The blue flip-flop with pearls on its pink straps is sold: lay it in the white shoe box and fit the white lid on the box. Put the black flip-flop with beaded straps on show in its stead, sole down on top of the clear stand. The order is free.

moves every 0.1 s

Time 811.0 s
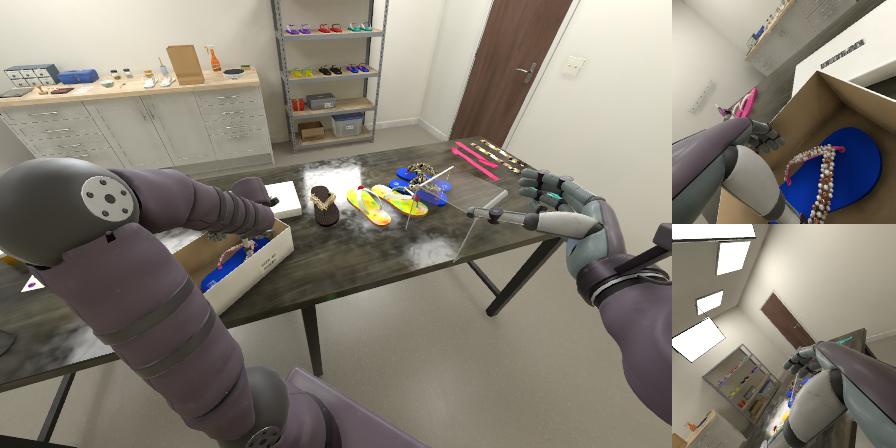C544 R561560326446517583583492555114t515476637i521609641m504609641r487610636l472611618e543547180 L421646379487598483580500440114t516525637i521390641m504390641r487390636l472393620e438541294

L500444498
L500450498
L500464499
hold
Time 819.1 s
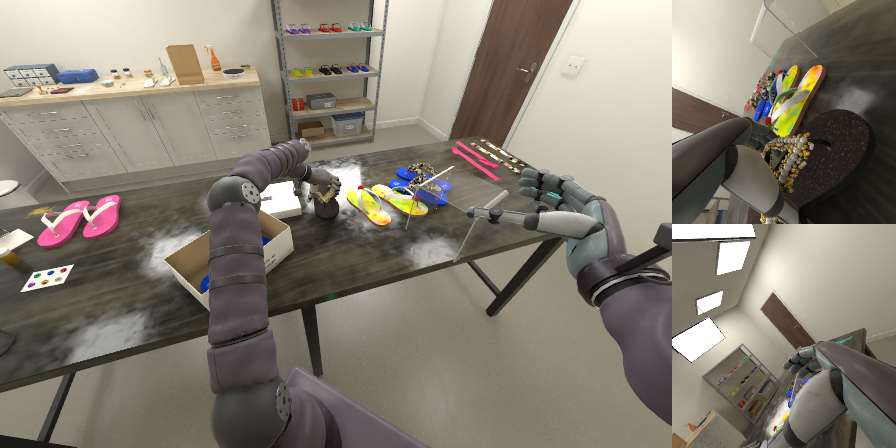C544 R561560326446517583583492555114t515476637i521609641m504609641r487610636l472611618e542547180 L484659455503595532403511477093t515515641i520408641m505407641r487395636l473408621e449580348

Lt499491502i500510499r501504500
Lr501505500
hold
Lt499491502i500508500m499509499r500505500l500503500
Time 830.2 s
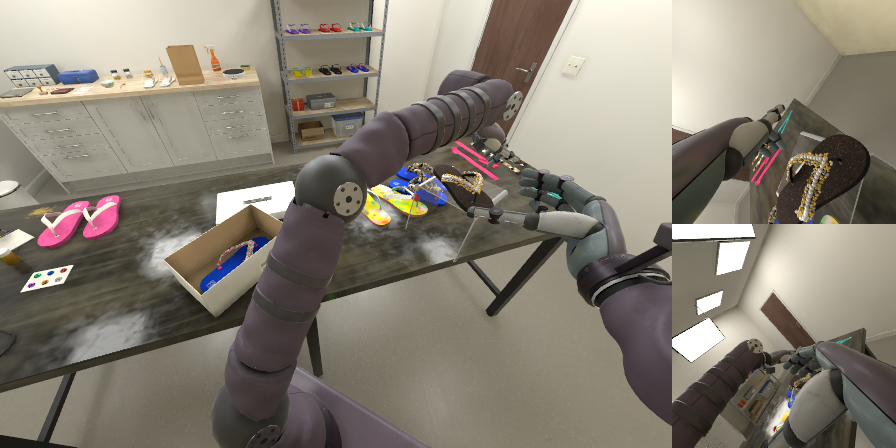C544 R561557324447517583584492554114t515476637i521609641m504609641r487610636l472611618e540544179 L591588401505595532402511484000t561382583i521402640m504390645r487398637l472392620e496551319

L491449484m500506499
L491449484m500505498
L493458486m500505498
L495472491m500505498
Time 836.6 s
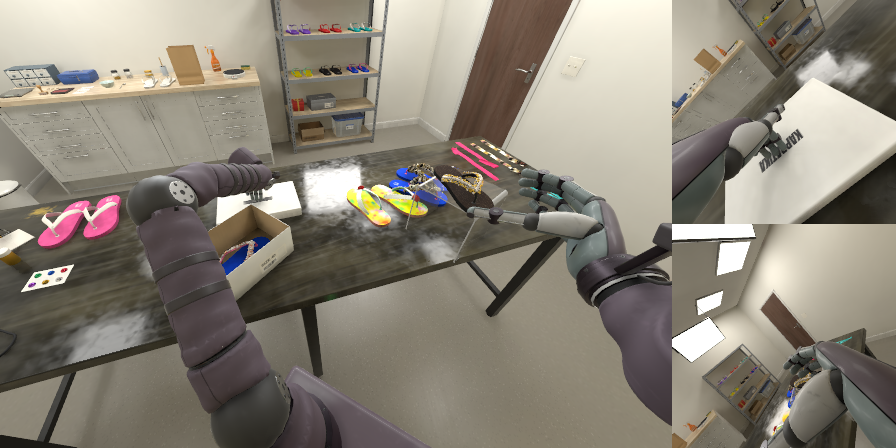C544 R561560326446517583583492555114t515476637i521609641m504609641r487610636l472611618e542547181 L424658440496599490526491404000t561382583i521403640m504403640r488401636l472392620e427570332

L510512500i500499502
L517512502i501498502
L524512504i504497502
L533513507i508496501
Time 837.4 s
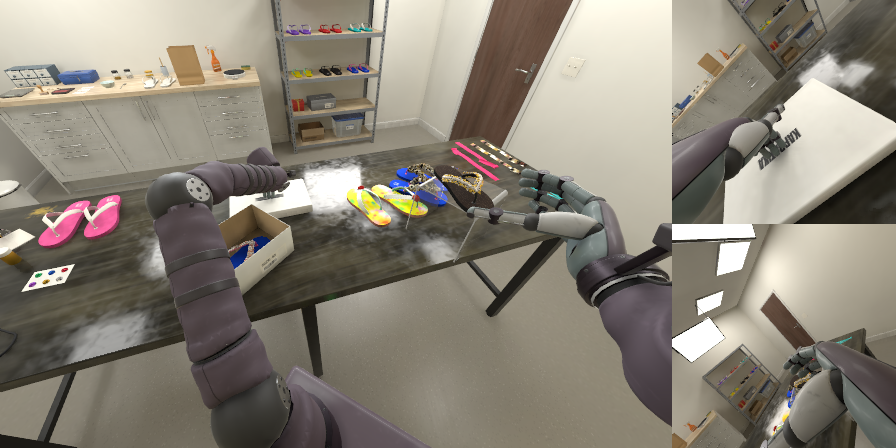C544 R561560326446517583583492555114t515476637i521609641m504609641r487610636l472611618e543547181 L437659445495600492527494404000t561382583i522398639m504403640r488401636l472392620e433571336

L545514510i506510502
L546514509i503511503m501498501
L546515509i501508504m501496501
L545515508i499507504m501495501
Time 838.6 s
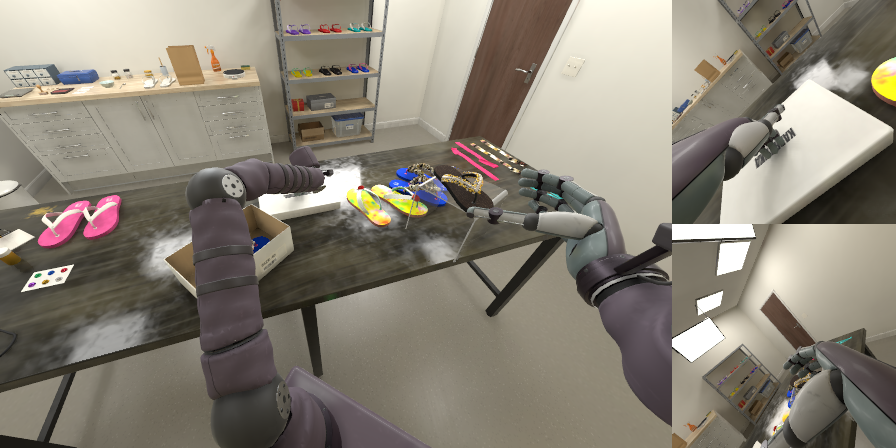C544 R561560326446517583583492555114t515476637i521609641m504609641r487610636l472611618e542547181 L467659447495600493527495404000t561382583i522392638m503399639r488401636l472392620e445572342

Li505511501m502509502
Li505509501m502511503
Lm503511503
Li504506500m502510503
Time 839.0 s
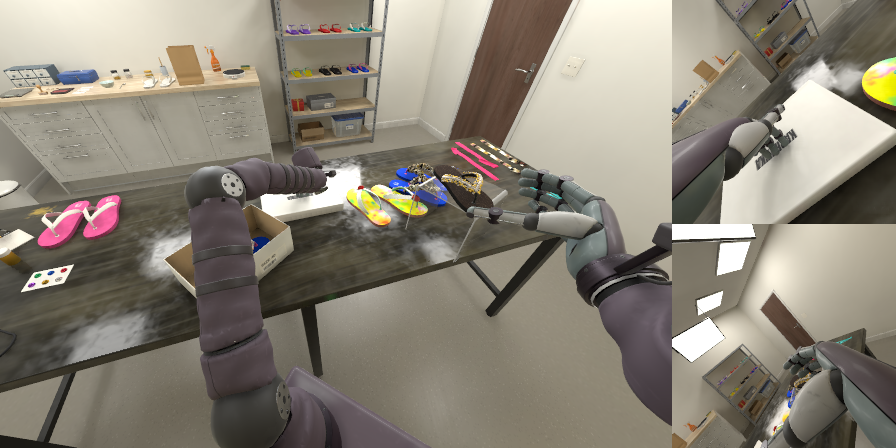C544 R561560326446517583583492555114t515476637i521609641m504609641r487610636l472611618e542547181 L469659446495600493527494404000t561382583i528400639m504403640r488401636l472392620e445571341

Li503505500m502508503
Li503505500m501504503
Li502504500m500498503
Lm498492502
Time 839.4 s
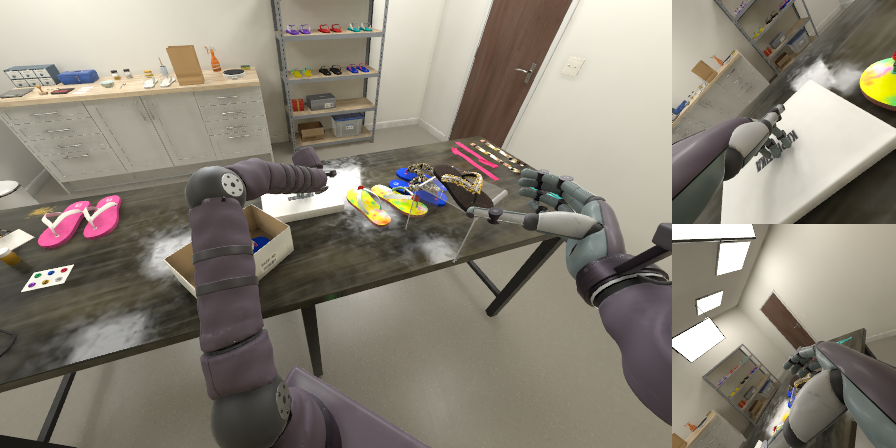C544 R561560326446517583583492555114t515476637i521609641m504609641r487610636l472611618e542547181 L470659445495600492526494404000t561382583i532406639m505408641r488401636l472392620e445571341

Lm497488501
Lm497484500
Rt513511504i501509497m500504500r500501500 Lm497482499
Rt552542500i502520493m500517499r499509499l499502499 Lm498482499
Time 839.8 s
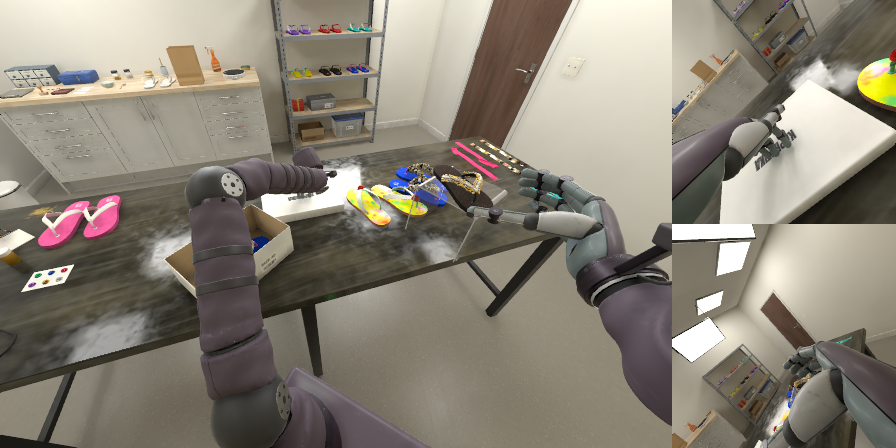C544 R561560326446517583583492555114t519478638i521612640m504610641r487610636l472611618e542547181 L470659445495600492526493404000t561382583i532406638m503403639r488401636l472392620e445571342

Rt570579481i504537480m500539493r498526494l496508495 Lm500485500
Rt548604456i504532481m500545485r496541482l492517487 Lm503493502
Rt498597447i504526479m500535482r496531484l490519484 Lm505500504
Rt475561466i502511489m500518486r497517487l491517484 Lm505502504
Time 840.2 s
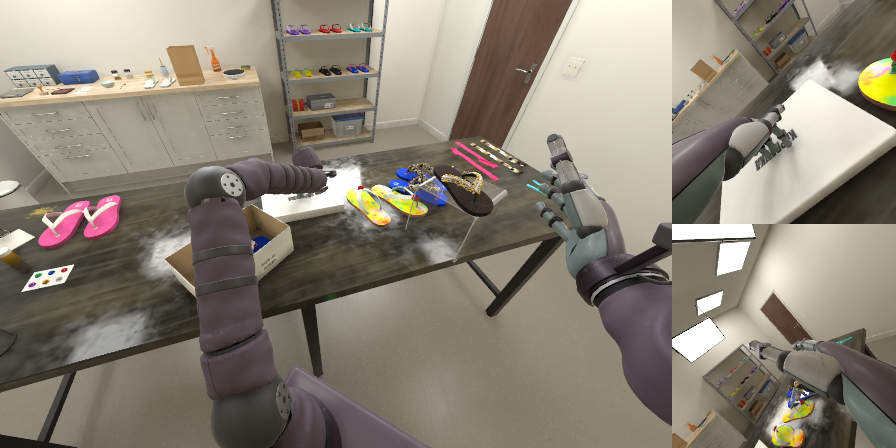C544 R561560326446517583583492555052t587590599i526653617m504661626r483651621l464625608e542547181 L470659445495600492526494404000t561382583i533407638m503396639r488401636l472392620e445571341

Ri501507493m500510490r498509491
Rt489508497i500503497r499507493
Rt493503499l499502497 L501510497
Rt496502499 L500498497
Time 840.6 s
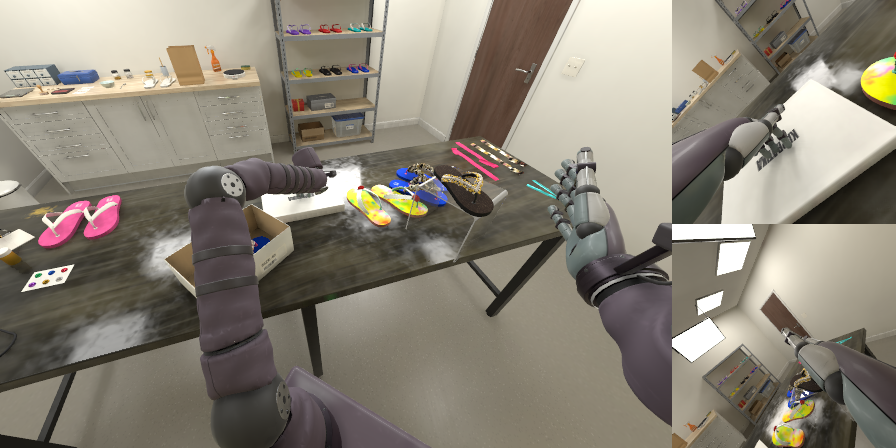C544 R561560326446517583583492555033t564617584i527659610m504670617r482660612l459636597e542547181 L469659445495600492526494404000t561382583i533408638m505397640r488401636l472392620e445571341

Rl500500499 L499485501496500498500
Rl500500499 L494477515499500495500
Rl500500499 L487472533504499492500
Rl500500499 L480477548508498490500
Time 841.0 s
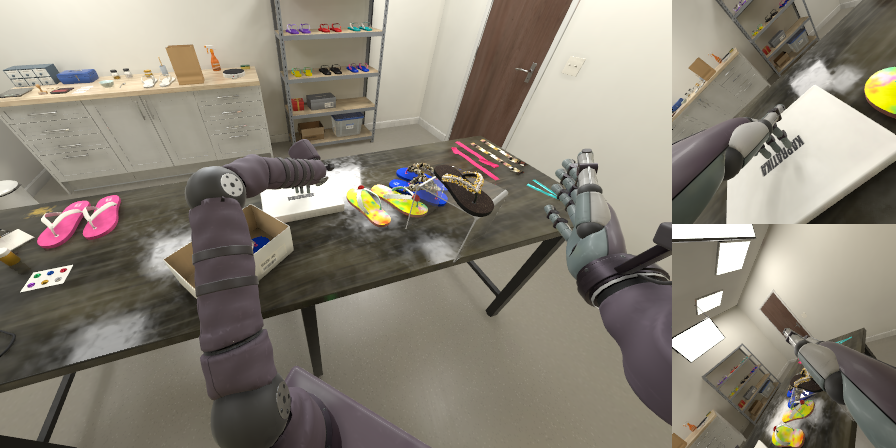C544 R561560326446517583583492555032t561618583i527660610m504671616r482661611l459632601e542547180 L469655447497600491526492404000t561382583i533408639m507398643r488401636l472392620e445572341

Rl499504495 L477487556510497489500
L478494557511497489500e499541523
L479500553511497490500
L482507544510497492500
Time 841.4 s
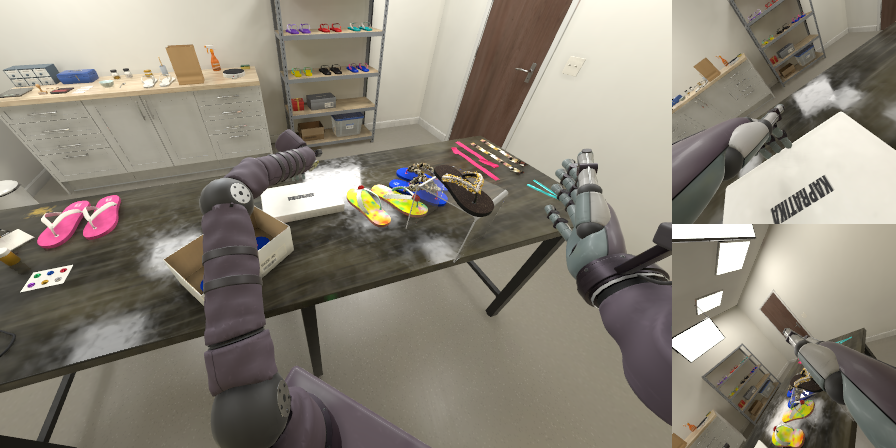C544 R561560326446517583583492555032t561618583i527660610m504671616r482661611l459633601e542547180 L463651464509600500528498404000t561382583i533408639m507398643r488401636l472392620e445583348

L485513534508498494500
L490513521
L495508511503499498500
hold
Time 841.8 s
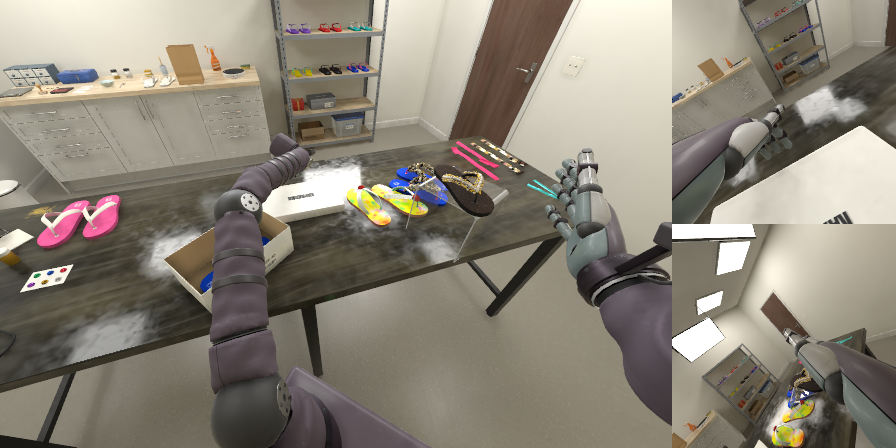C544 R561560326446517583583492555032t561618583i527660610m504671616r482661611l459633601e542547180 L459654475515599507530503405000t561382583i533408639m507398643r488401636l472392620e446593352

L500499500
hold
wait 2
R500499499
R500499501500499499500
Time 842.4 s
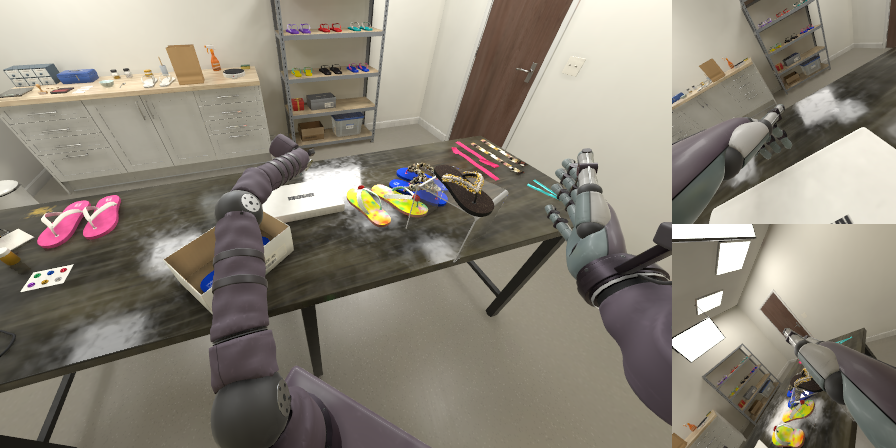C544 R561560326446517583583492555032t561618583i527660610m504671616r482661611l459633601e542547180 L458655476516598509531503405000t561382583i533408639m507398643r488401636l472392620e446593352

R499498503499497498500
R498498506499496497500
R497497508499494497500e519493508
R496497511499493496500e525492510
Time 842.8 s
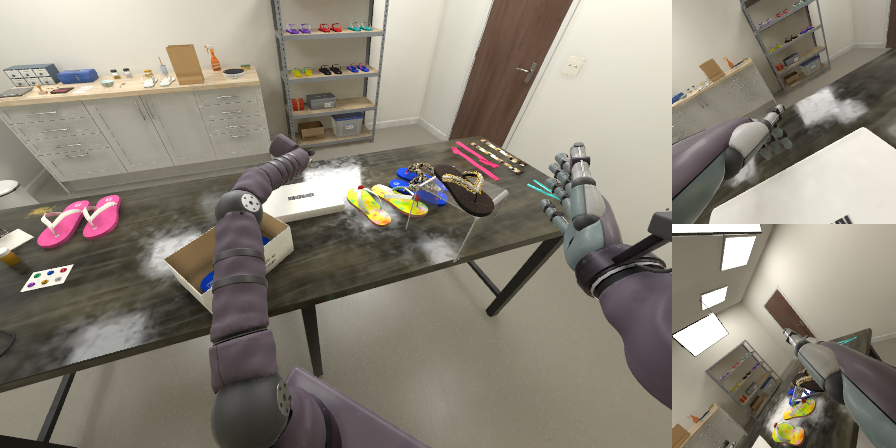C544 R560559328443519580580490559032t561618583i527660610m504671616r482661611l459633601e545546182 L459655476516598509531503405000t561382583i533408639m507398643r488401636l472392620e446593352

R495496513498492495500e529491513
R494497517498491494500e530490517
R493497520498489494500e533489521
R492499523497488493500e535489526
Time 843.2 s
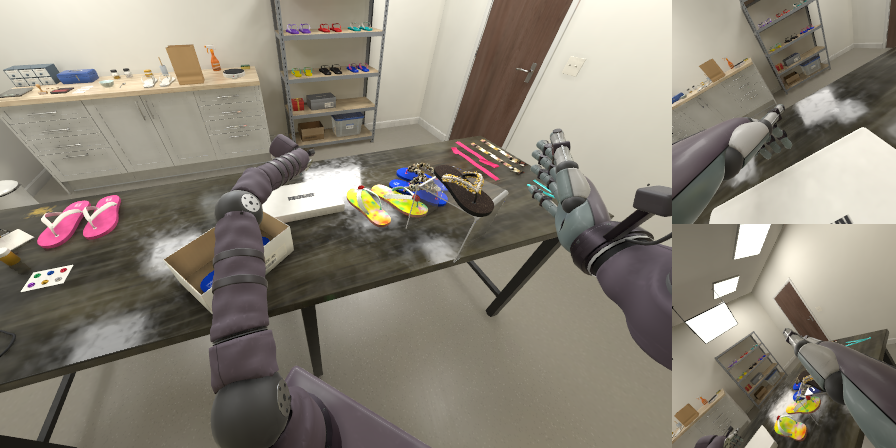C544 R558559333438524574574487566032t561618583i527660610m504671616r482661611l459633601e554543187 L459655476516598509531503405000t561382583i533408639m507398643r488401636l472392620e446593352

R491501526497487492500e537489530
R490502529497487491500e538490535
R488505532497486490500e538490540
R486508535497485489500e537491545
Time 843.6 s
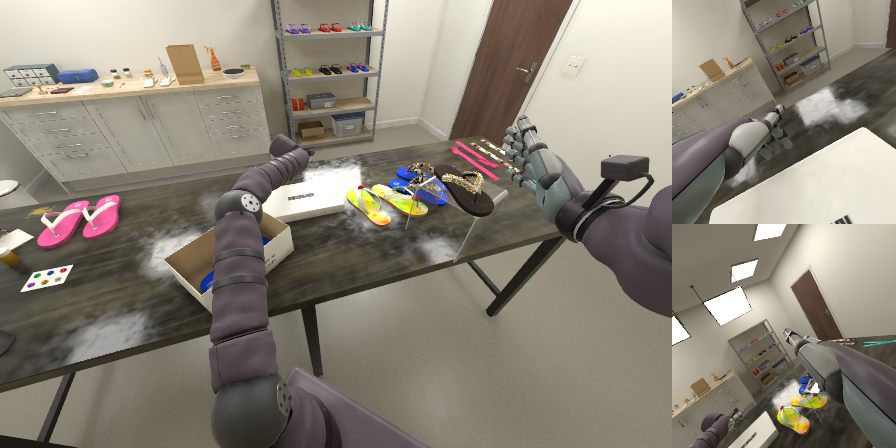C544 R554560343429534562560483578032t561618583i527660610m504671616r482661611l459633601e565539197 L458655476516598509531503405000t561382583i533408639m507398643r488401636l472392620e446593352

R484511538498485488500e535493550
R482515541498484487500e533495555
R479519543498484486500
R476524545497484485500
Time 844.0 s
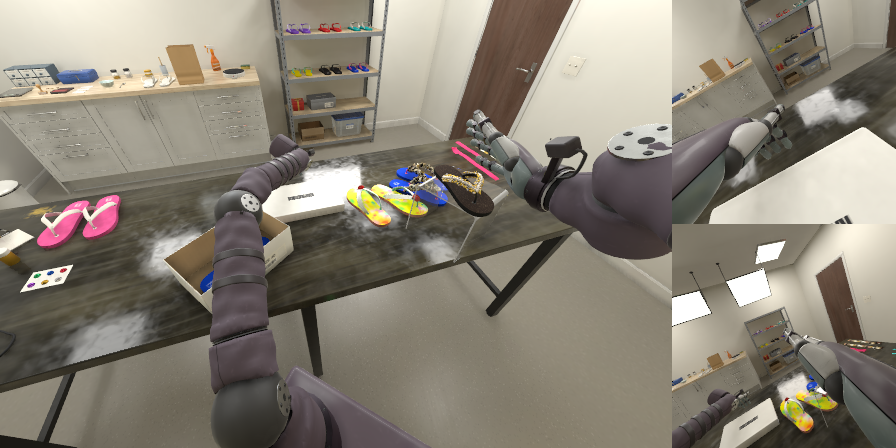C544 R549565353426545550545479587032t561618583i527660610m504671616r482661611l459633601e575537213 L458655476516598509531503405000t561382583i533408639m507398643r488401636l472392620e446593352

R473528547497484485500
R470533548497484484500e516505570
R467537548498483483500e509508572
R464542548498483482500
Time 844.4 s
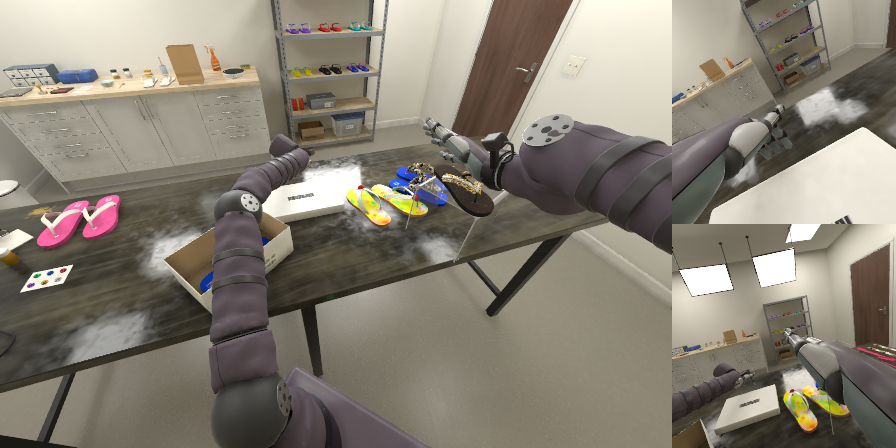C544 R538577369428561532522476595032t561618583i527660610m504671616r482661611l459633601e581539234 L458655476516598509531504405000t561382583i533408639m507398643r488401636l472392620e446592352

R461547547499483482500
R458551545499484481500
R456554543499484481500
R455557540499484480500
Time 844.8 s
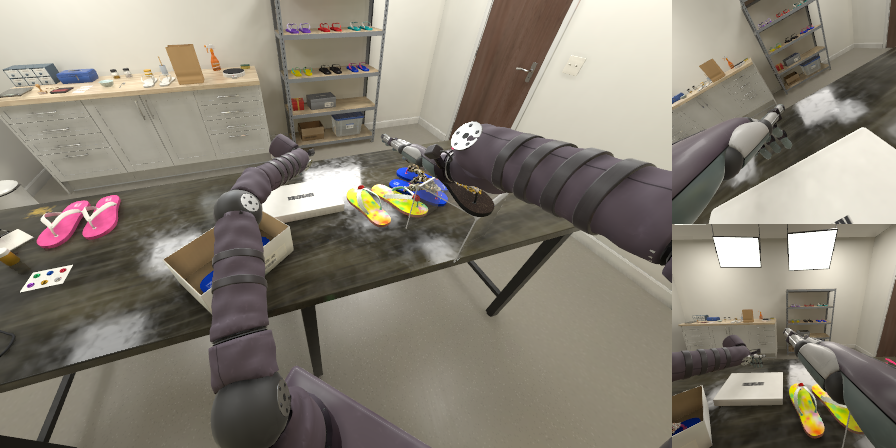C544 R528591381435574520502475597032t561618583i527660610m504671616r482661611l459633601e579543256 L458655475516598509531503405000t561382583i533408639m507398643r488401636l472392620e446592352

R454560537499484480500
R453561533500484480500
R453562529501485480500
R454561525501485480500
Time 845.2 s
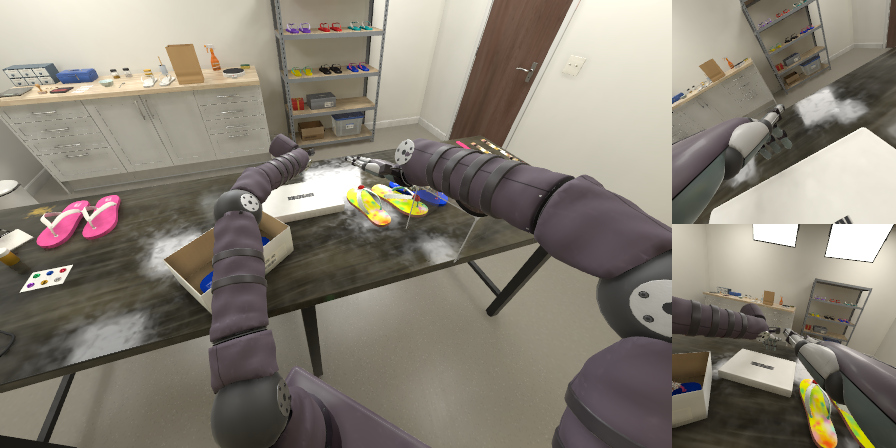C544 R512613393452587508477479595032t561618583i527660610m504671616r482661611l459633601e570551275 L458655475516598509531503405000t561382583i533408639m507398643r488401636l472392620e446592352

R456561521501486480500e464531547
R457560518501486481500
R460558515502487482500
R462554512502487483500
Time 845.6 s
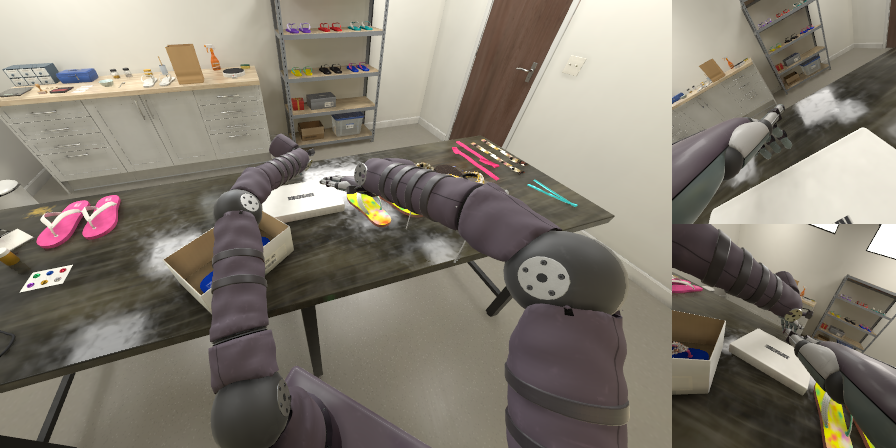C544 R500632399470595502459485590032t561618583i527660610m504671616r482661611l459633601e559560289 L459655475516598509531503405000t561382583i533408639m507398643r488401636l472392620e446592352

R465551509502488484500
R468547506502489485500
R471543504502490486500
R475538503503491488500e473524516
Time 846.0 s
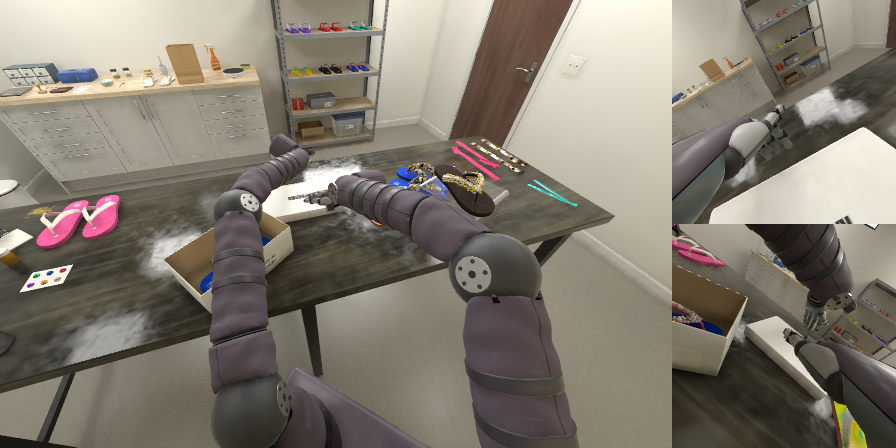C544 R492646401484599501447491585032t561618583i527660610m504671616r482661611l459633601e548569296 L459655475516598509531503405000t561382583i533408639m507398643r488401636l472392620e446592351

R478532502502492489500e478523513
R482527501502493491500
R485521500502495493500
R489517499501496495500
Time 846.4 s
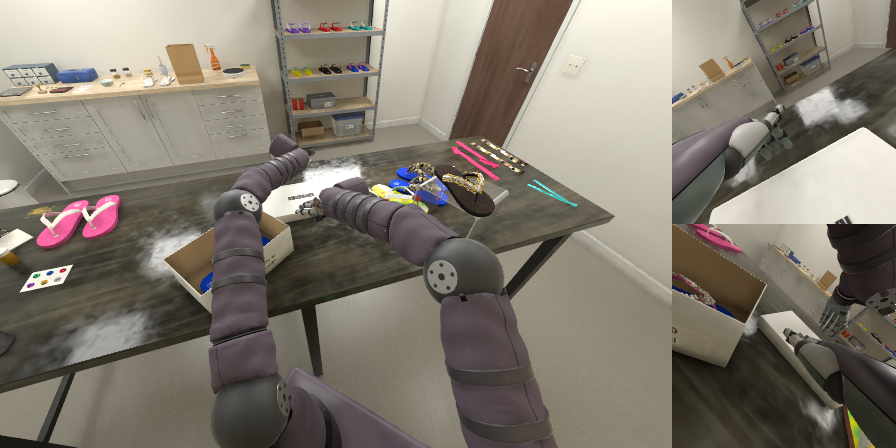C544 R486656402496600502440496580032t561618583i527660610m504671616r482661611l459633601e542575300 L459655475516598508530503405000t561382583i533408639m507398643r488401636l472392620e446592351

R493511499501498497500
hold
R499502498501499499500
hold
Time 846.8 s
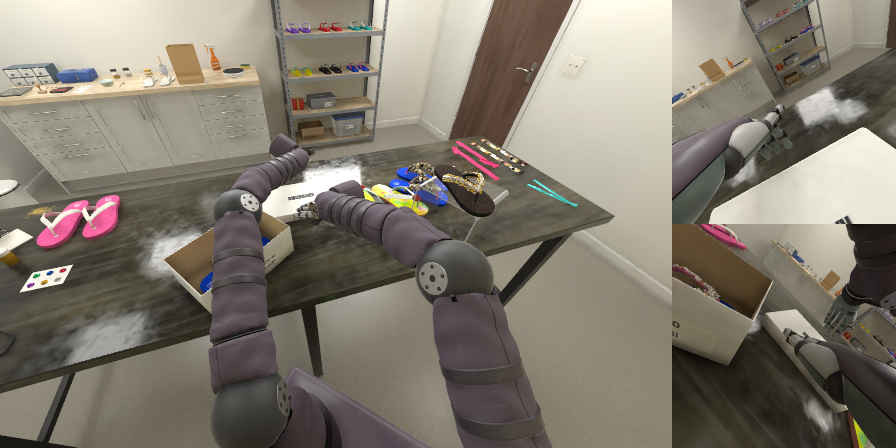C544 R484659402498600502438497579032t561618583i527660610m504671616r482661611l459633601e540577301 L459655475516598508531503405000t561382583i533408639m507398643r488401636l472392620e446592351

hold
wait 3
R501498498
R501497497
hold
